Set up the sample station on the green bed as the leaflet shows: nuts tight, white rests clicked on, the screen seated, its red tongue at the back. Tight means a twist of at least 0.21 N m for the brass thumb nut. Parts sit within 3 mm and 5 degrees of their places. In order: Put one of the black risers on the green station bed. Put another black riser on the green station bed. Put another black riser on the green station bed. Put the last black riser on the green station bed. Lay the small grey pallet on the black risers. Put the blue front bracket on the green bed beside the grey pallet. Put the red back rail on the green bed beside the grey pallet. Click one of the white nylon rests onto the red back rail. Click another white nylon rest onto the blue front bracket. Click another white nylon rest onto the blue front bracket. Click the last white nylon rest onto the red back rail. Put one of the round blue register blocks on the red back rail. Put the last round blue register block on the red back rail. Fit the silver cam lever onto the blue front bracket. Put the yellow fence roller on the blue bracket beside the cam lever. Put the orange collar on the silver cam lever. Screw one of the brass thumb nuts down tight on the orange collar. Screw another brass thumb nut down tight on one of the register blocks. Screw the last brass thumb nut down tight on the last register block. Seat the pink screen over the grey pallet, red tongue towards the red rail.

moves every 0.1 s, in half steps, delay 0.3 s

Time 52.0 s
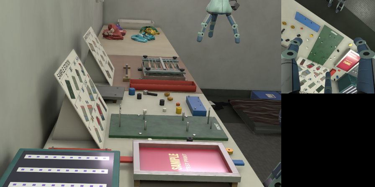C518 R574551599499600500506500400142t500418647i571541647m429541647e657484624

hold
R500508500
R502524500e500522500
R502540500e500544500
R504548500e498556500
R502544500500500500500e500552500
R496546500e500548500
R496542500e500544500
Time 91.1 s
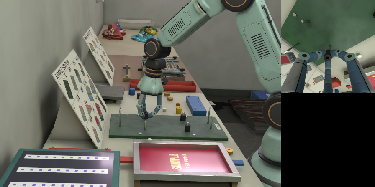C518 R510621573488599502537507407016t500484646i512508646m485508646e574508530

R500502500
R502506498
R504510498
R504512498
R502512498
R500510500
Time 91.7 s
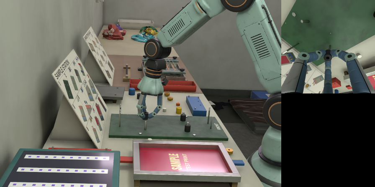C518 R510622573488599503537507407016t500484645i512508646m485508646e574508530

R500510500
R502512500
hold
R500502500
hold
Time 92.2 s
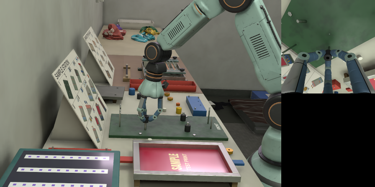C518 R511625573488599503537507407016t500484645i512508646m485508646e573509530

hold
R500524500
R500544502t500507497i489495494m512494494
R500536502t500503499i496498498m504498498
R500518500t500499500i501501500m499501500
Rt500497500i503502500m497502500
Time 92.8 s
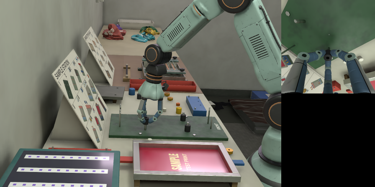C518 R511628572488599503537507407016t500484645i512508646m485508646e571510531

Rt500495500i504502500m496502500
hold
Rt500498500i504502500
Rt500499500i504502500m499501500
Rt500499500m499501500
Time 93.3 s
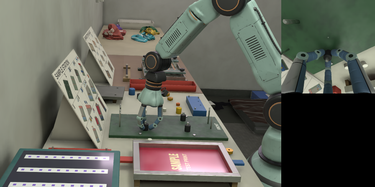C518 R511633573488599503537507407022t500481646i515509646m483510646e569512533

hold
hold
R500478500
R500456500
R500448500
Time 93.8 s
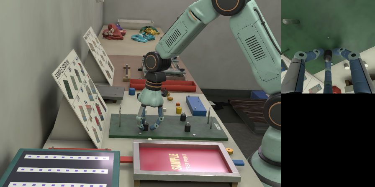C518 R511633573488599503537507407030t500477646i520512646m480511646e569512533

R500452500
R500472500
hold
hold
R500500500
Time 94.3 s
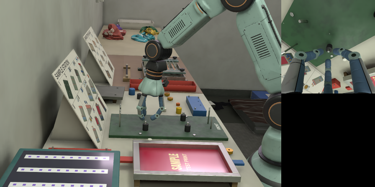C518 R511622573487599503537507407030t500477646i520512646m480511646e574508530

hold
B498498500
B494494500
B489489500
B485484501
B482481501
B479478501
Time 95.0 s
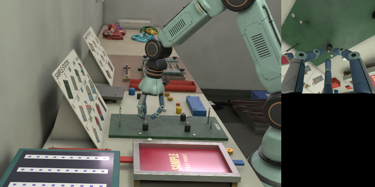C518 R511622573488599503537507407030t500477646i520512646m480511646e575508531

B475474501
B472470501
B470468501
B467466501
B465464501
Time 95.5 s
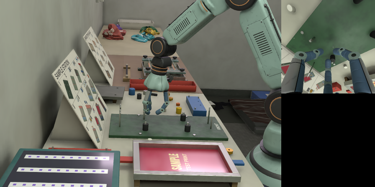C518 R517622587488599503537507408030t500477646i520512646m480511646e581508545

B464463501
B464462501
B464463501
B465463501
B466464501
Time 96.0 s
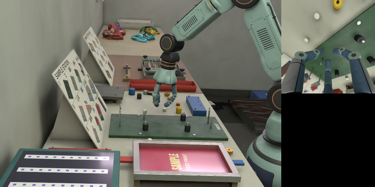C518 R527622611488599503538507408030t500477646i520512646m480511646e591508569

B466465501
B467466501
B470469501
B474472501
B477475501
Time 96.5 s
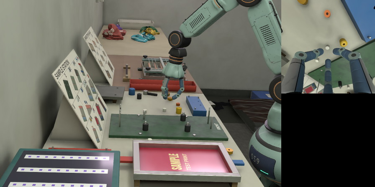C518 R537622637488599502538507408030t500477646i520512646m480511646e601508594

B480479501
B483482501
B487486500
B491491500
B495495500
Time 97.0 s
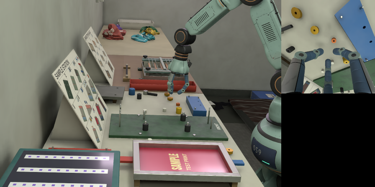C518 R545622655488599502539507408030t500477646i520512646m480511646e609508613

hold
hold
hold
R477494507500498498500
R451490513500494496500
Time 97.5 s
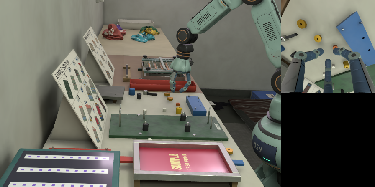C518 R547622661488599502539507408030t500477646i520512646m480511646e611508619

R426492520499490494500
R412496524499488492500
R404502524499488492500
R402508525499488494500
R404512524499488494500
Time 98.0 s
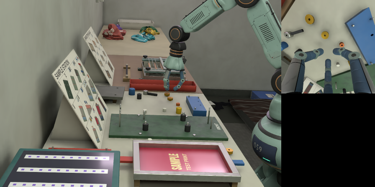C518 R538620663490600502542506410030t500477646i520512646m480511646e605512622

R408516524499488494500
R422522521500490496500
R441528514500492498500
R467528508
R488524503500498500500
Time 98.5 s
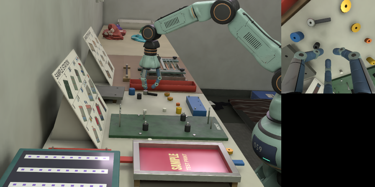C518 R512622670499600500553501415030t500477646i520512646m480511646e585531631

R498514500
R500504500
hold
hold
hold
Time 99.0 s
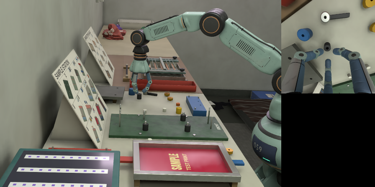C518 R504629672501600500556499417030t500477646i520512646m480511646e578542635

R503506512
R506516519
R504524516
R500530504t500503500i496498500m504498500
R500526500
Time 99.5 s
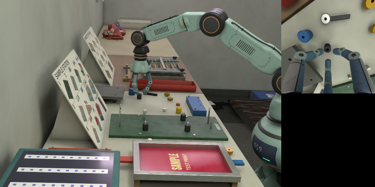C518 R504629674500600500556500417030t500477646i520512646m480511646e578542635

R500516500t500503501i496498500
R500506500t500503501i496497500m504498500
Rt500504500i496497500m504498500
Rt500505500i496497500m504498500
Rt500501500i500499500m502499500
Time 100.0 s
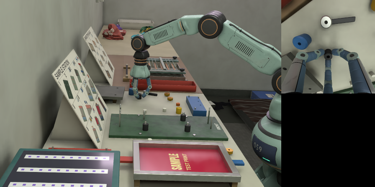C518 R505635675500600500556500417023t500480646i516510646m483510646e577545637

Rt500506497i492495496m508495496
Rt500513493i484491490m515491490
Rt500518491i478488486m521487486
Rt500517491
R500496498i480488487m519488488
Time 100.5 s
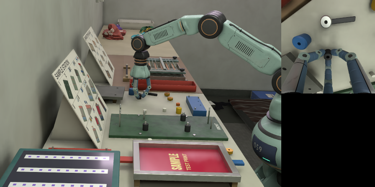C518 R505635675500600500556500417018t500483647i515508647m486508647e577544637

R501480488502498500500
R503464472502494500500i481488488
R504460441500488500500
R505466413500484500500
R507472399500482500500
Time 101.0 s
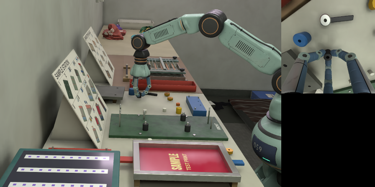C518 R505632673500600500557500418015t500484646i513508646m487508646e577543636

R507478399500480500500
R507482399498480498500
R507484401498480498500
R507484397500480500500
R507486397500480500500
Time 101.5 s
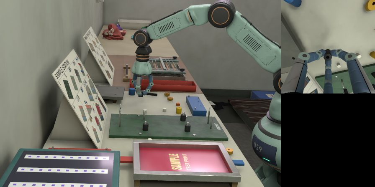C518 R506625649500600501570501428015t500484646i513508646m487508646e582531623

R507488399498480498500
R507490399498480498500
R507488397498480500500
R507490399500482500500
R505492413500484500500
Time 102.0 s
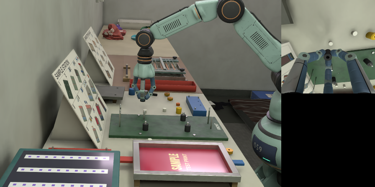C518 R508621621500600501582500443015t500484646i513508646m487508646e587525610

R505498431498486500500
R502508462498492498500
R501518488i482487487m518487488
R500516498
hold
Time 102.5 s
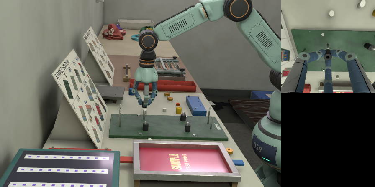C518 R510619598500600500590500456015t500484646i513508646m487508646e589523601

hold
hold
hold
R499506510
R500510518
R500508514
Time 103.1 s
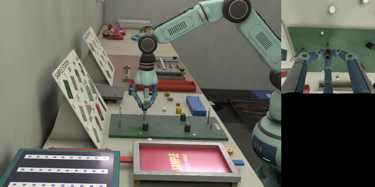C518 R510622597501600500590500456014t500484646i513508645m487508646e588524600

hold
hold
hold
R500502500
R500508500
R502512500
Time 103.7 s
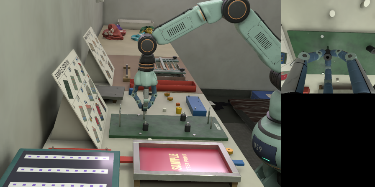C518 R509623600500600500590500456014t500484646i513508645m487508646e588524601

R502512500500500502500
R500510500
hold
Ri483487488m518487488
hold
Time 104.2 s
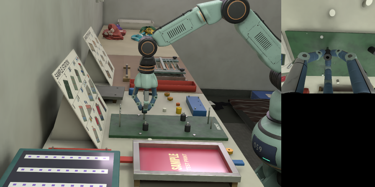C518 R510626600500600500590500456014t500484646i513508645m487507646e587525601

hold
R500522500
R500542500t500513494i487490492m513490492
R500538498t500505498i495497498m505497498
R500518498t500499500i501501500m499501500
R500506500t500497500i502501500m497502500
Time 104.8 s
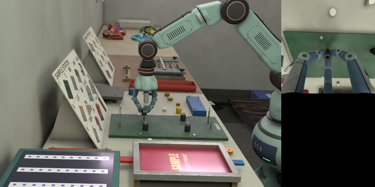C518 R510629600500600500590500456015t500484646i513507645m487507646e587525601

Rt500495500i504502500m496502500
Rt500494500i505503500m494503500
Rt500496500i505503500
hold
hold
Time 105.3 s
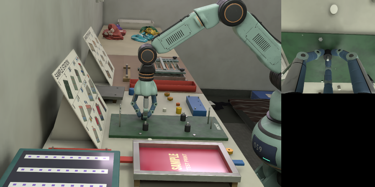C518 R509633600500600500590500456022t500479647i516509646m484510646e585527601

hold
R500476500t500494500i506503501m494503501
R498452504502500502500t500493500i507504501m493504501
R489442527508502515500
R480448552515506531500t500497500i503502500m497502500
R471462571523508542500
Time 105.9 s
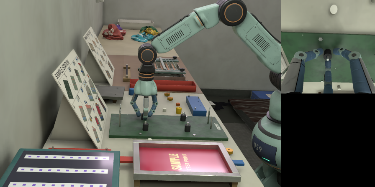C518 R509631600500600500590500456033t500475647i521512646m479512646e586527601

R468480580527508547500
R468492580527508547500
R470496576527508545500
R473502563524508540500
R479506549520506532500
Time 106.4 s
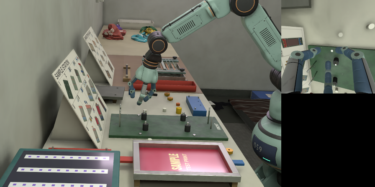C518 R503619615472594517582533454046t500469647i527515647m474516647e596517602

R481508544517504528500
R481508544517504526500
R481512546519506526500
R479518549519506528500
R475520549519504530500
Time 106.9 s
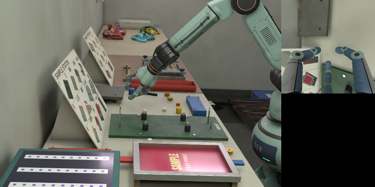C518 R496619632445575536563566459046t500469647i527515647m474516647e596517604

R477528545519504528500
R482540540519504526500
R487540528512504519500
R495532511
R500518502
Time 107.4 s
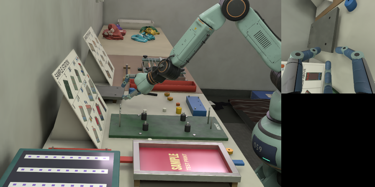C518 R490623645431553550543585470046t500469647i527515647m474516647e588524606

hold
hold
hold
hold
R493508493
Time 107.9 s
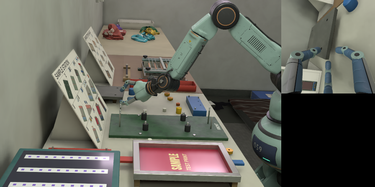C518 R488630649428544554535590474046t500469647i527515647m474516647e581531607

R483514492500498500500
R472512503
R468506518t500505500i495497500m504497500
R474502521
R481500514t500505500m504497500
Rt500505500i495497500m505497500
R498500502t500505500i495497500m505498500
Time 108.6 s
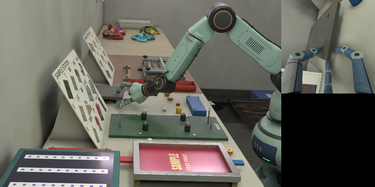C518 R483632650428544553535590474044t500470647i526515647m474515647e578535608

Rt500505500m505498500
Rt500505500i495497500m505497500
Rt500505500i495497500m505497500
Rt500500499i495497500m505497500
Rt500499499i495497499m505497499
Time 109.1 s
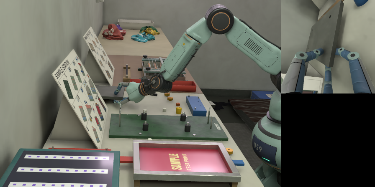C518 R480632652428544553535590474028t500478647i519511647m481511647e577536609

Ri494496499m506496499
Ri494496499
Rm505496499
Ri495496499m505496499
Ri494496499m505496499
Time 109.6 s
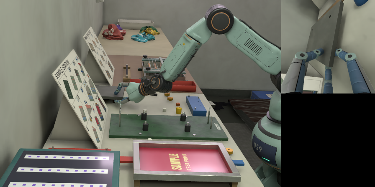C518 R480633652428544553535590474020t500478647i513509647m487509647e577536609

Ri494496499m505496499
Rt500501500i494495499m505496499
Ri498497499m506496499
Rt500510496i488491491m512492492
Rt500520490i477485481m522486482
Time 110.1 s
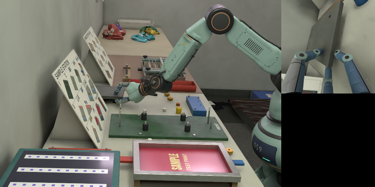C518 R480633652428544553535590474014t500477647i508507648m491506648e577536609

Rt500527485i470481472m528482473
Ri472482475m527483476
Rm526483477
hold
Rt500524487
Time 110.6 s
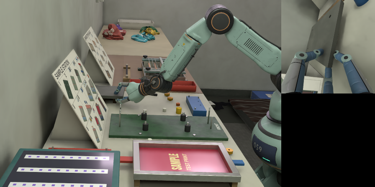C518 R480632652428544553535590474007t500478646i505504646m495504646e577536609

R500496500m525483477
R500480500
R498460500t500525487
R492440505
R487426509m527484476
R481416514i472483475
R476416517
